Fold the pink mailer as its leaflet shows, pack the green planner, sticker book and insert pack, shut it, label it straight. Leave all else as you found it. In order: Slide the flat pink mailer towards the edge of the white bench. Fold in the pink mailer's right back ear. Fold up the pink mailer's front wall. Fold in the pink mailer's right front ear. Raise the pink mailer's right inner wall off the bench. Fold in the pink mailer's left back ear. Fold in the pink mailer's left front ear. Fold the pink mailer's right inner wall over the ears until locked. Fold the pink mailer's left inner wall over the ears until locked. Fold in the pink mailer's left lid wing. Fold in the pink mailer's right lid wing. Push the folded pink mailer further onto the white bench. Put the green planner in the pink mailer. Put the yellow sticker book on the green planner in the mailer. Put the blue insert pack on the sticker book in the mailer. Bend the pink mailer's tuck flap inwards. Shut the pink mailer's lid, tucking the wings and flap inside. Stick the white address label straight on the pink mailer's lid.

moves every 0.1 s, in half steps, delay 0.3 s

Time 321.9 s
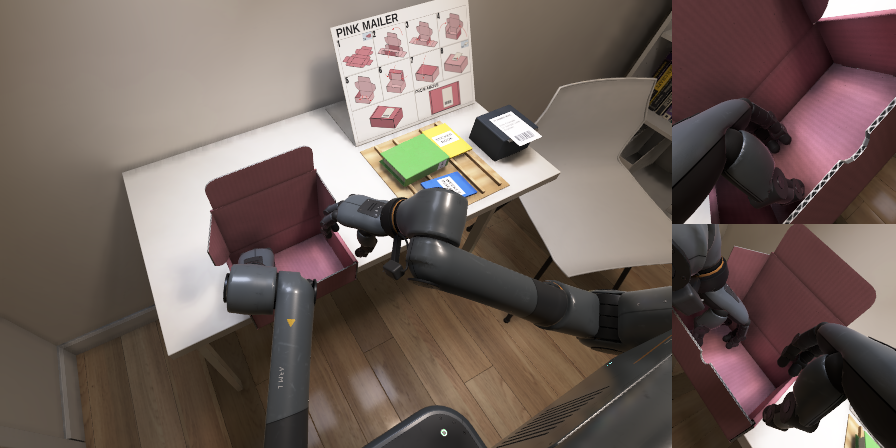C554 R503645345484598512421480558049t517514624i527580624m506579625r487540567e608643309 L464675339499600500525500403046t517484624i526422625m506422625r487460566e484641229

hold
R512498508498494496500 L503512503500496500500t501501500i501492500m500497500
R532492512498486494500 L509496507503490503500
R556486517498480494500 L520484515511484504500t502502500
R575482522496476495500 L530476520517480508500t501501500i500503500
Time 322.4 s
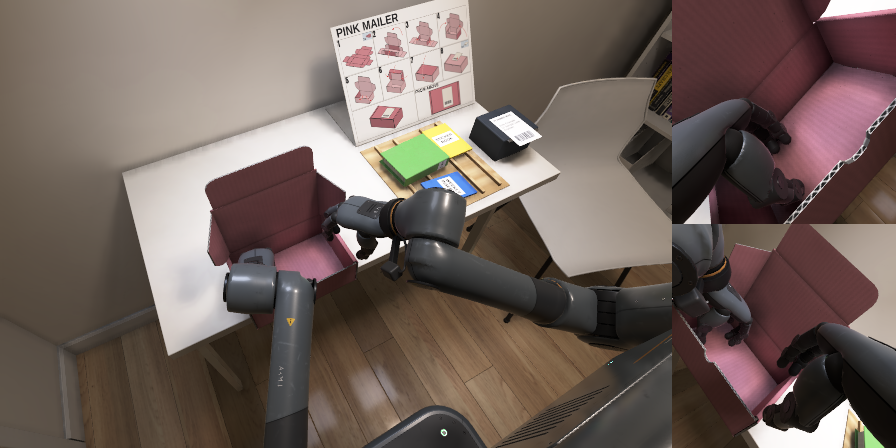C554 R504645345486598511421482559049t517514624i526579625m506580625r487540567e608643309 L464675339499600499525500403045t517484623i526421625m506423624r487460566e484641229

R584484529496474495500 L538480518520476511500t499501500i499506500
R585490535497476493500 L537492519519476509500
R581494541497478493500 L523502523514482507500
R577496543497478493500 L512502523509488505500
R563498534498482494500 L503502516505494502500i500501500
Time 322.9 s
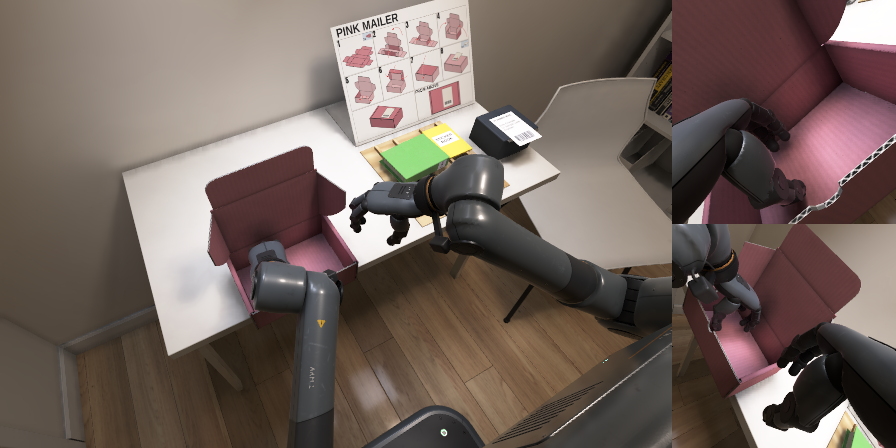C554 R519642350489599506411488543049t517514624i526579625m506580625r487540567e621640313 L470672343493599510540512409050t518486623i527417625m506420624r487460566e493644229

R545498522498488496500 L498502512503498501500e488498507
R522498510 L495500504e482496504
hold
R500502500
R500502500500500500500
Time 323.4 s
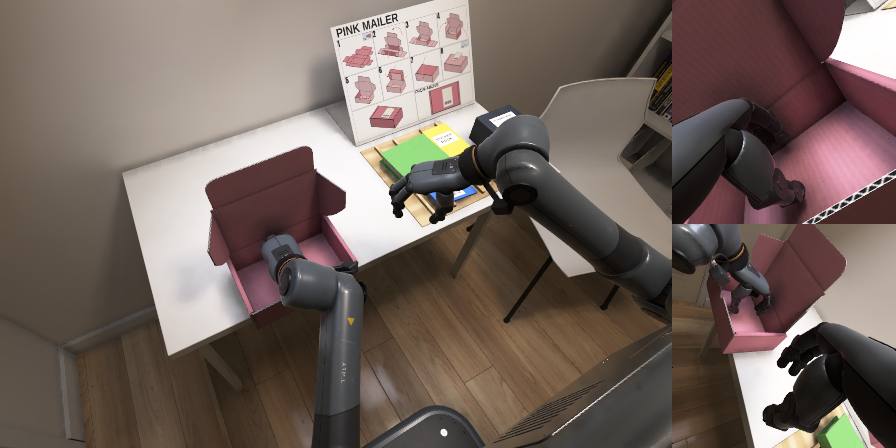C554 R538641359494600502404493527049t517514624i526579625m506580625r487540567e634635316 L473672348488598517548520415049t517486623i527420625m506420624r487460566e498645232

hold
R500500500
B501500500
B502500500
B504500500
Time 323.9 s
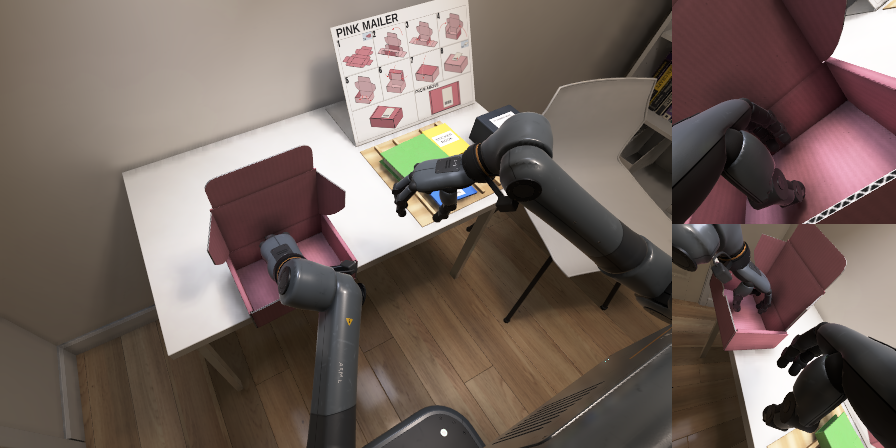C554 R539641360494600502404494527049t517514624i526579625m506580625r487540567e635635316 L473672348488598517548520415049t517486623i527420625m506420624r487460566e497645232

B506500500
B507500500
Lm500500501 B508500500
B509500500
B509500500
